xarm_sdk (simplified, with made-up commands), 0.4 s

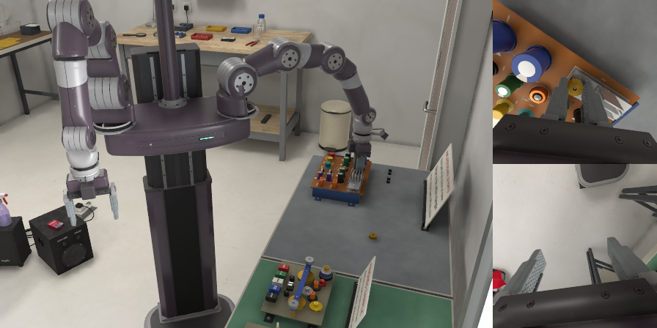R 320 -260 245, 0 0 -100, 0 100 0, 94. L 7 660 72, 0 0 -100, 98 -20 0, 24. Base. Camera 1402 -136 938, -85 22 -47, 26 97 -1
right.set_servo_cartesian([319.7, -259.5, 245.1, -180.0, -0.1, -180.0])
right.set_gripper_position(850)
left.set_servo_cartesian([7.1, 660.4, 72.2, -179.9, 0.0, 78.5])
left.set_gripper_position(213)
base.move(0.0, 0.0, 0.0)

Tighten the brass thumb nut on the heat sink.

right.set_servo_cartesian([319.8, -259.6, 245.1, -180.1, -0.1, -180.0])
left.set_servo_cartesian([7.0, 660.2, 72.1, -180.0, 0.1, 36.3])
left.set_gripper_position(0)
base.move(0.0, -0.1, 0.0)
